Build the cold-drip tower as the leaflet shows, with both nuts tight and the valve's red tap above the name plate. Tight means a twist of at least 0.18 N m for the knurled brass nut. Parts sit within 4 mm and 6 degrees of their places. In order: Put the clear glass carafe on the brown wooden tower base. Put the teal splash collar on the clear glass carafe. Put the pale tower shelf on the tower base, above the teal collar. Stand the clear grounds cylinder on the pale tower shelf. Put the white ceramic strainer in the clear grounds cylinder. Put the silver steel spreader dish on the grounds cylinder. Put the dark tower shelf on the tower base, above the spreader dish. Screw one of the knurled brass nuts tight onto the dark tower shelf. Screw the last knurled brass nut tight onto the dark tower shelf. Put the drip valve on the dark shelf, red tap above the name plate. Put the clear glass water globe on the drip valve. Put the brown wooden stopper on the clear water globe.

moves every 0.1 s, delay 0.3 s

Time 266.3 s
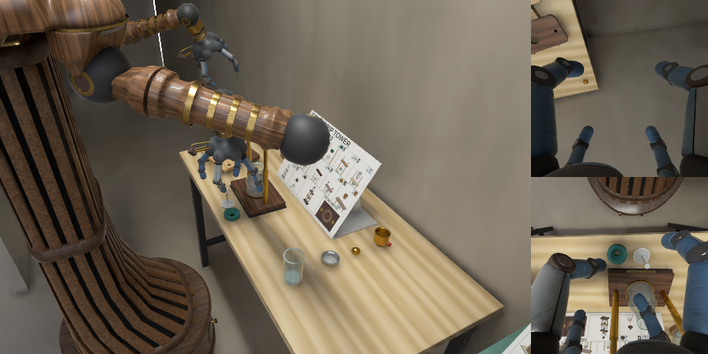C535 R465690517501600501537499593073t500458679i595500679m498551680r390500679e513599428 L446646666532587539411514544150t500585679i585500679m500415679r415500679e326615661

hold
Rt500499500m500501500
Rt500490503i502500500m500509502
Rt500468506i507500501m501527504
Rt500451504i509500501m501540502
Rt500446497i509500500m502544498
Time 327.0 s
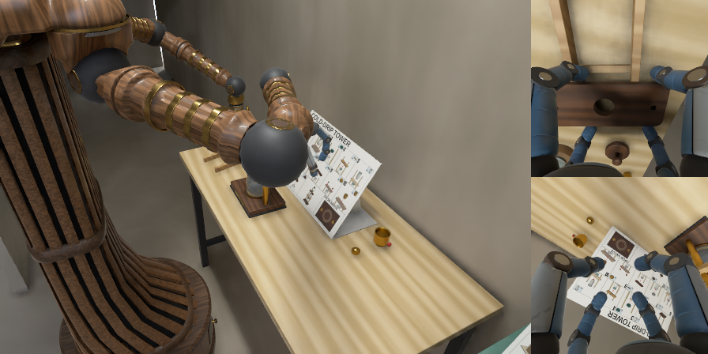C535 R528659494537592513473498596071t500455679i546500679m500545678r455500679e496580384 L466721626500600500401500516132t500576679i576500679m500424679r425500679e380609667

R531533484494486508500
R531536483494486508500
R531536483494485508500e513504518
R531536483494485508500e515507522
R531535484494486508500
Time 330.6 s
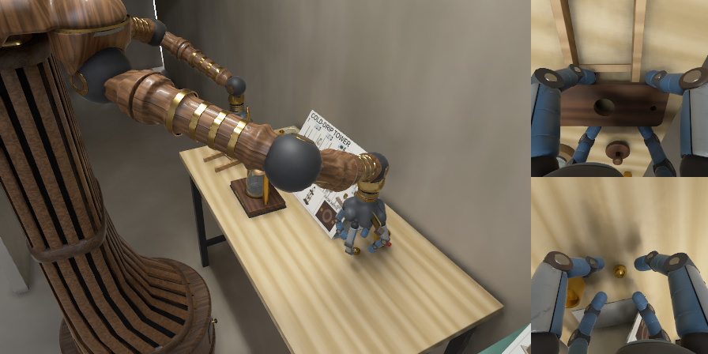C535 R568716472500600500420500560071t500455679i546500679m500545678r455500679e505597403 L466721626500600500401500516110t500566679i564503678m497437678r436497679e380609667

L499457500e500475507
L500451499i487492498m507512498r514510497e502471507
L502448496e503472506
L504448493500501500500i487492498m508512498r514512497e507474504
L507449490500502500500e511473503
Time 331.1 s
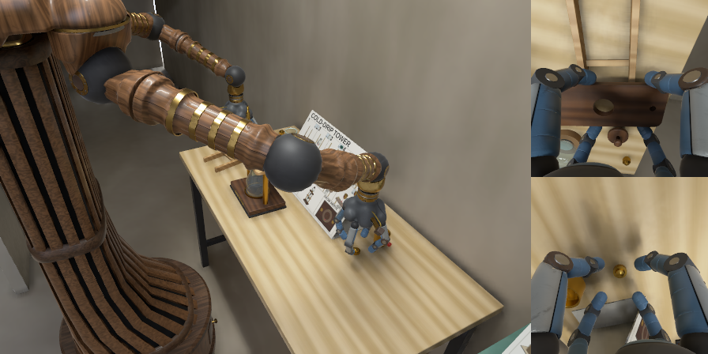C535 R568716472500600500420500560071t500455679i546500679m500545678r455500679e505597403 L466708625500600500401500516109t500565678i564503678m497437678r436497678e378601670

L511450486500504501500e518473501
L513452482500506501500t500490499i487491498m509512498r514513497e522475499
L514453478499506500500e523478497
L515455476499505500500i487490498m510512498e526479495
L514456475500505500500e527479494
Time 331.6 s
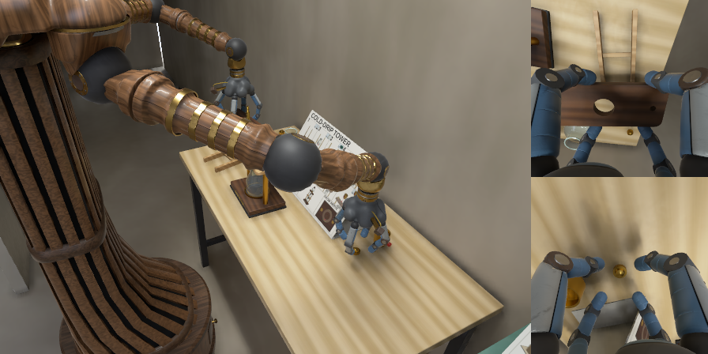C535 R568716472500600500420500560071t500455679i546500679m500545678r455500679e505597403 L469680621500600501402500520109t500566678i564503678m497437678r436497678e381585672

L514458472e530480493
Re501502503 L513459470500502500500i487489498m511512498e530480490
L512461467e532480488
L511464463499501500500e533482486
L510469459499502500500i487488497m512512498e535487484
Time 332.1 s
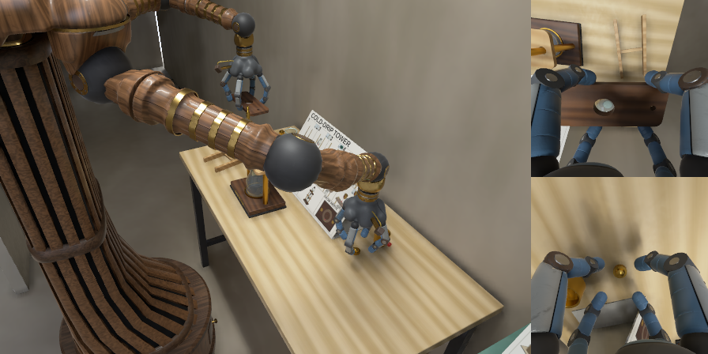C535 R568716472500600500420500560071t500455679i546500679m500545678r455500679e505597403 L478655608500600501404500528109t500566679i564503678m497437678r436498678e394573670

L508475456499503500500e536489482
L505481453500503500500e537491480
L503487450500503500500e538495478
L502491448499503500500e538495475
L501492448499503500500
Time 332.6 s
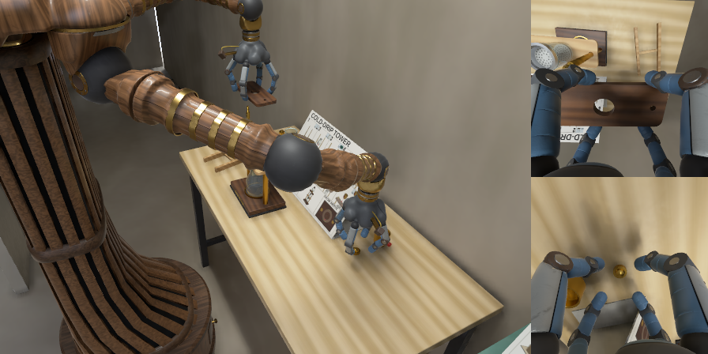C535 R568716472500600500420499560071t500455679i546500679m500545678r455500679e505597403 L484637586500600500405500532109t500566679i564502678m497437678r436498678e412563662

L500497453
L500505461499502500500
L500511474499502500500
L499513488e509506493
L498509498e502505499
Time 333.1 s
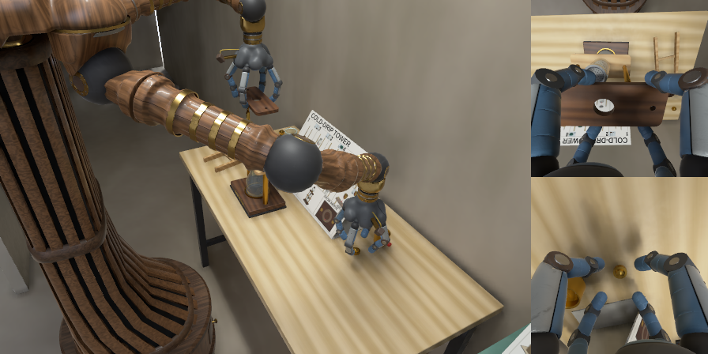C535 R568716472500600500420499560071t500455679i546500679m500545678r455500679e505597403 L485633558500600501407500536109t500566679i564502678m497437678r436498678e432559648

L498503501
hold
hold
Rt500502500i497500500m500498500r502500500 L499502501
Rt500508500i492500500m500493500r508500500 L498504501499499500500
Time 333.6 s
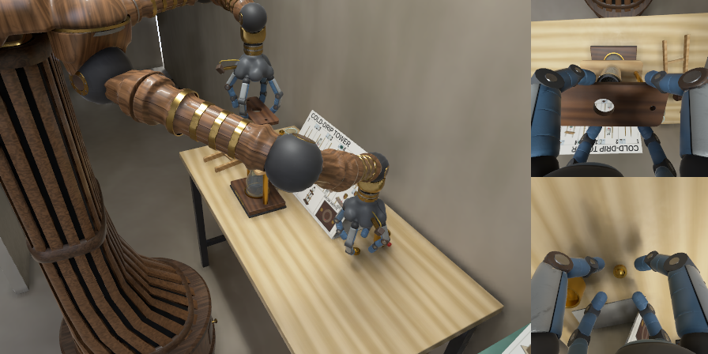C535 R568716472500600500420500560071t500455679i546500679m500545678r455500679e505597403 L486638551500600500407499538109t500566679i564502678m497437678r436498678e438562643

Rt500511500i488500500m500489500r512500500 L498505501
Rt500512500i488500500m500489500r512500500 L498504501
Rt500501500i499500500m500496500r503500500 L498502501
Rt500504498i493500497m500494498r507500497 L497501500
Rt500502500i497500500m500499500r502500500 L498502500
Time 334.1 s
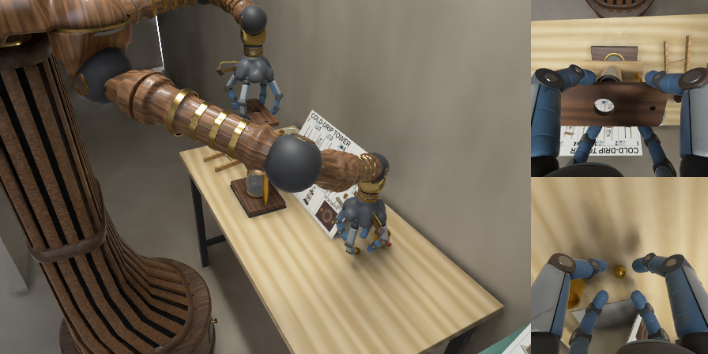C535 R568716472500600500420499560059t500461679i539500679m500540678r460500679e505597403 L485640551499600500407500537109t500566679i564502678m497437678r436498678e437564644

Ri496500500m500497500r504500500 L499503500
Rt500502501m500498501 L499502501
Ri497500499m500498499r502500499 L499500501
Rt500507497i489500496m500490496r510500496
Rt500501500i499500500m500499500r501500500
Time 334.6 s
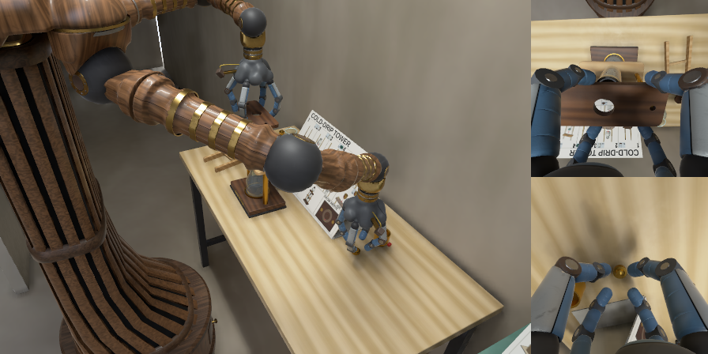C535 R568716472500600500420499560045t500468678i531500678m500533678r469500678e505597403 L485642551499600500407500537109t500566679i564502678m497437678r436498678e437565644

Rt500504498i494500498m500494498r506500498
Rt500497502i505500503m500504503r495500503
Ri504500502r496500502 L498499501
hold
L498499501
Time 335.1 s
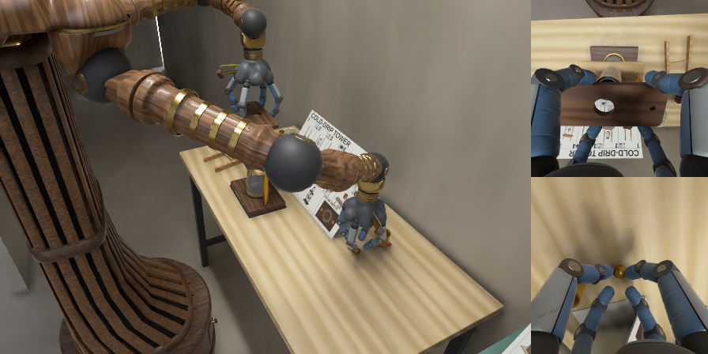C535 R568716472500600500420499560036t500472678i526500677m500528677r474500677e505597403 L485642551499600500407500537109t500566679i564502678m497437678r436498678e437565644

hold
hold
L498504500
L498508500
L498509501
L499508501
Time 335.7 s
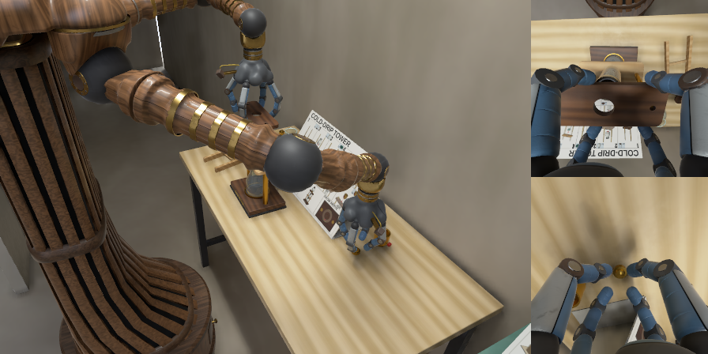C535 R568716472500600500420499560040t500470679i530500679m500530679r470500679e505597403 L485642552500600500407500537109t500566679i564502678m497437678r436498678e437565644

L499504501
hold
hold
R499503500 Lt499492499i490496499m504509499r511504499
R499509499 Lt500497500i497497500m503503500r504503500
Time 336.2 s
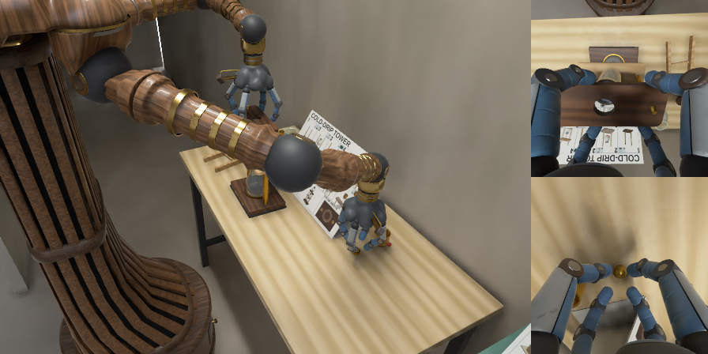C535 R568716472500600500420499560040t500470679i530500679m500530679r470500679e505597403 L485646552499600499407500537109t500566679i564502678m497437678r436498678e437568644

R499516499 Lt500501500i501500500m500499500r499500500
R499519499 Lt500502500i502499500m501499500r499501500
R499516500 L499494500t500502500i502499500m501498500r498501500
R499511501 L499487501t500502500i503499500m501498500r498501500e500489499
L500479505500499499500t500505500i506499500m501493500r494502500e497485501
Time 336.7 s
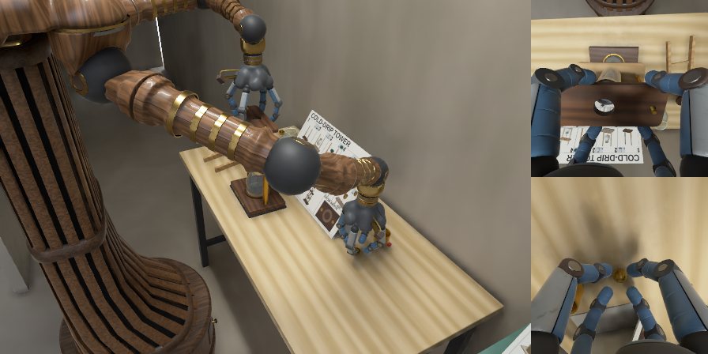C535 R568720471499600500420499560040t500470679i530500679m500530679r470500679e504600404 L485646552500600499407500537111t500566679i565503678m496436678r435496679e437568644

R498503501 L503475511500497498500t500506500i507498500m502492500r493503500
Ri501500500 L508483522500493496500t500504500i505498500m503494500r495502500
Rt500499500m499500500 L512494532500489494500t500501500r498502500
Rr499500500 L515500541500486491500t500499500
L517502546500484490500e469501523
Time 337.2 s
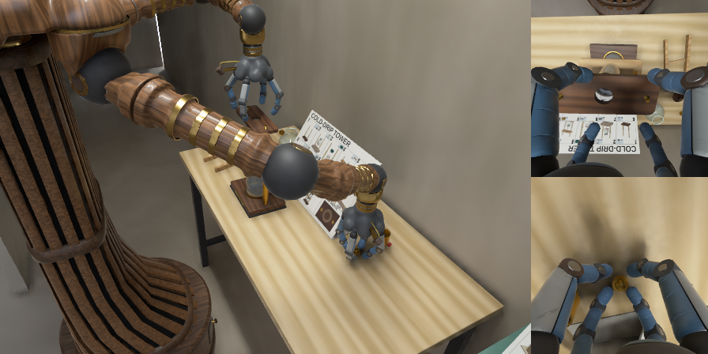C535 R568725471500600500420500560040t500471679i530500679m500530679r470500679e504603406 L486638554501600500406501535122t500572679i571502678m497430678r430498679e435562645

Rt500498501 L517506549500484490500
Ri501501501r498500501 L517512549500486491500
Rm499501501 L515519548501488491500
L513524547502489491500e474514515
Re501501505 L511528545502490491500
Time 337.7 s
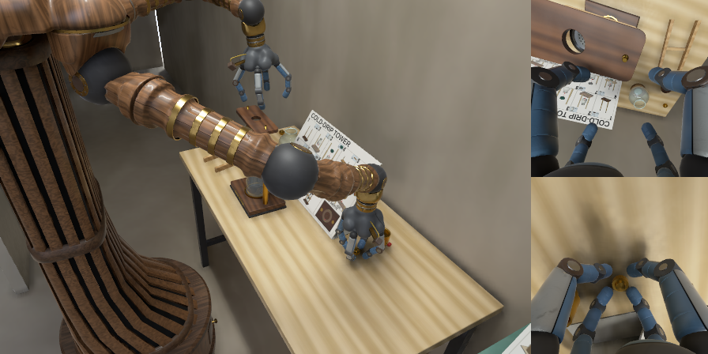C535 R568725471500600500420500560040t500470678i530500678m500530678r470500678e504603406 L496638576516599502402516509126t500573679i573501678m500428678r428500679e420562657

Ri502501501 L510530543502491492500
Rr498500501 L510531543502492493500
Rt500498501 L510532543502492493500
Rm499502501 L510532542503491492500
Rt500498502i502502501 L509533542503491492500e484526504
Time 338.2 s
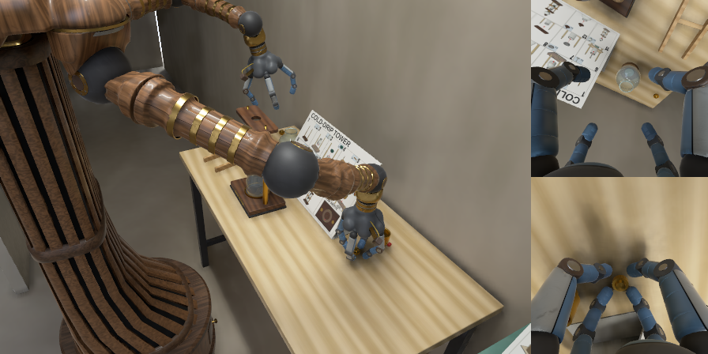C535 R568725471500600500420500560040t500470678i530500679m500530679r470500679e504603406 L504651602530595508405531490126t500573679i573501678m500428678r428500679e406571665

L508533541501493495500e486522503
L507534541499494498500e492521500
Rm499502501r498500501 L508535541498495504500e500517498
Rt500497501 L508536541496496509500e512513494
L507536540494497511500e517512492
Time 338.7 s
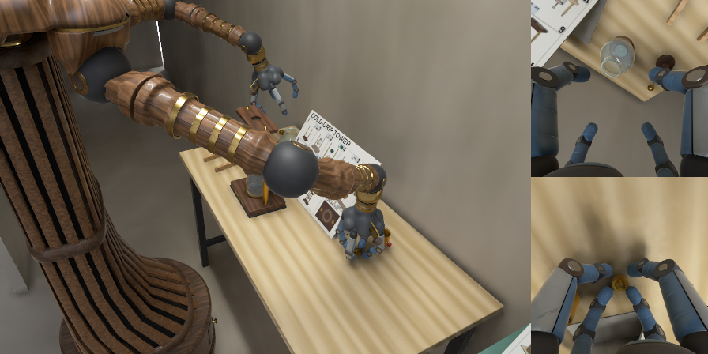C535 R568725471500600500420500560040t500470679i530500679m500530679r470500679e504603406 L510669625539591516412542477126t500573679i573501678m500428678r428500679e396584668

Ri502500501 L506536539494498511500
Rt500497501 L506536539494498511500
L505536538495497512500
Rm499502501 L505534535496497511500
Rt500497501 L505531532496497509500
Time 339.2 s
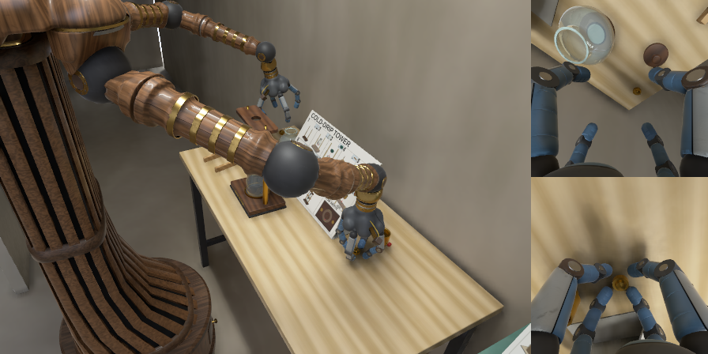C535 R568725471500600500420500560040t500470679i530501679m500530679r469500679e504603406 L514690648523597510409525468126t500573679i573501678m500428678r428500679e400592666

L503528526497498508500e532518476
L502526519498499506500e530516476
Ri501500500r499501501 L501521511500499503500e522513482
L500515504e513508489
Rm499503500 L499508500e507507493
